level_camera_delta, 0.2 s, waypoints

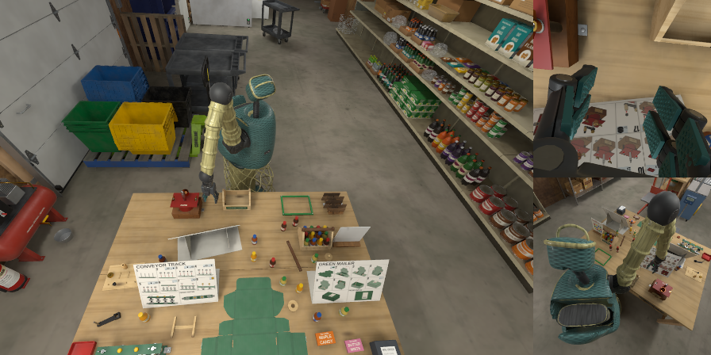R -302 1286 922, 0 100 -1, 99 -1 -14, 63. Base. Camera 1518, 4 75 66, 100 -6 0

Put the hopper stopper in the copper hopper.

R502501501500500501500 B513501619
